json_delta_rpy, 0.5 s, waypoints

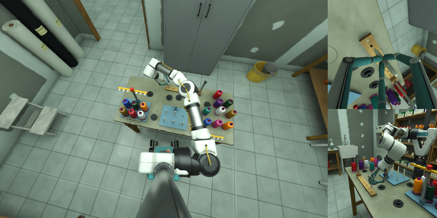R 699 -24 99, 21 -52 -83, 32 -77 56, 7, tips 0 -7 198, 10 4 199, -10 4 200. Base. Camera 74 -1 1038, 36 1 -93, 3 -100 0

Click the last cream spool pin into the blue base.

{"arm": {"position": {"x": -0.8, "y": 3.4, "z": -21.1}, "rotation": {"roll": -1.9, "pitch": 0.7, "yaw": 0.0}, "grip": 0.00, "thumb": {"thumb_x": 0.0, "thumb_y": 0.6, "thumb_z": -0.1}, "index": {"index_x": -7.9, "index_y": -1.7, "index_z": -2.5}, "middle": {"middle_x": 7.2, "middle_y": -2.2, "middle_z": -2.3}}, "base": {"forward": 0.0, "left": 0.1, "turn_left": 0.0}}
